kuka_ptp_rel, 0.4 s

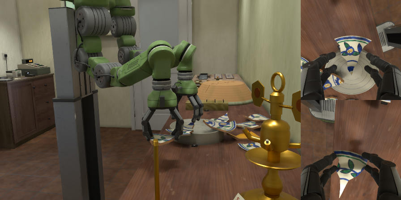R joints 37 -23 82 52 57 -144 10, 397 -436 108, 0 0 -100, 98 18 0, 61, tips 18 -42 147, 18 35 146, -18 43 147, -18 -45 146. L joints -47 23 49 32 47 -129 68, 449 -205 109, 0 -1 -100, -90 44 -1, 75, tips 18 45 147, 18 -46 147, -18 -45 147, -18 45 147. Torso joints 750. Base. Camera 551 -1290 392, -21 96 -19, 98 21 -3

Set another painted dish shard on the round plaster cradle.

R: PTP_REL {A1 -0.46, A2 0.98, A3 -0.59, A4 -0.68, A5 -0.37, A6 0.25, A7 0.20}
R: GRIP(45.9)
L: PTP_REL {A1 0.39, A2 0.92, A3 -1.03, A4 -0.37, A5 -0.15, A6 0.55, A7 -0.70}
L: GRIP(74.1)
SET_base({forward 17.8, left 3.1, turn_left -2.18})
